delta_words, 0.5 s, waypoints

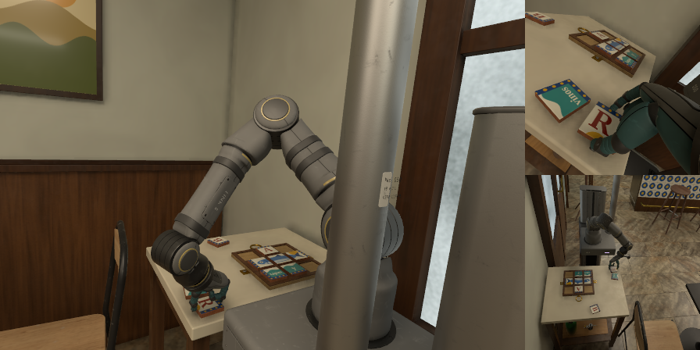R -92 390 606, -20 93 29, 81 0 59, 33, tips 13 8 105, 13 71 106, 6 36 59. Base. Camera 405, 1 15 99, 100 -8 0

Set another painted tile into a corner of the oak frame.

R up 23 away 18 ccw 3 close 15t501512499i501488499m500500496 B500500500
